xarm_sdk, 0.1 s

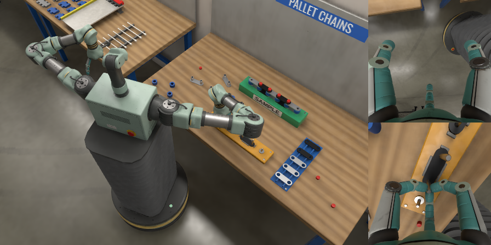R 284 -423 874, 2 -22 -97, -88 46 -12, 4, tips 0 -13 132, 9 5 133, -7 4 132. L 331 360 1009, 0 0 -100, 0 -100 0, 142, tips 0 82 147, 71 -41 147, -71 -41 147. Base. Camera -678 -608 2294, 51 23 -83, 36 -93 -4
right.set_servo_cartesian([283.7, -422.7, 874.3, -172.8, -10.8, -119.0])
right.set_gripper_position(25)
right.move_thumb(0.0, -12.7, 132.4)
right.move_index(8.7, 4.7, 132.9)
right.move_middle(-6.8, 3.7, 132.4)
left.set_servo_cartesian([331.4, 360.2, 1009.2, 180.0, 0.1, 0.0])
left.set_gripper_position(850)
left.move_thumb(0.0, 82.0, 146.6)
left.move_index(71.1, -41.0, 146.5)
left.move_middle(-71.1, -41.0, 146.5)
base.move(0.0, 0.0, 0.0)

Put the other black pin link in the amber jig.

right.set_servo_cartesian([282.5, -419.4, 873.6, -172.8, -10.9, -119.0])
right.set_gripper_position(3)
right.move_thumb(0.0, 3.4, 118.5)
right.move_index(-9.3, -13.2, 108.1)
right.move_middle(2.3, -1.4, 126.8)
left.set_servo_cartesian([331.2, 360.2, 1009.3, 179.9, 0.1, 0.0])
